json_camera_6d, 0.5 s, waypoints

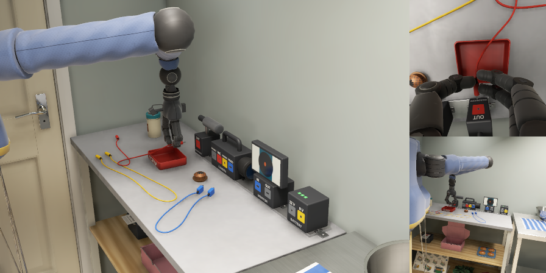R -113 30 1992, 3 93 37, -31 -35 88, 3, tips 0 -16 158, 15 7 160, -15 12 160. Camera 835, -3 -93 -37
{"arm": {"position": [-0.113, 0.030, 1.992], "rotation": [-0.949, 0.141, -0.282, -0.314, -0.346, 0.884], "gripper": 0.003, "thumb": [0.000, -0.016, 0.158], "index": [0.015, 0.007, 0.160], "middle": [-0.015, 0.012, 0.160]}}

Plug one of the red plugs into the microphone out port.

{"arm": {"position": [-0.096, 0.045, 2.001], "rotation": [-0.953, 0.137, -0.271, -0.302, -0.342, 0.890], "gripper": 0.000, "thumb": [0.000, -0.013, 0.157], "index": [0.015, 0.005, 0.158], "middle": [-0.015, 0.010, 0.158]}}
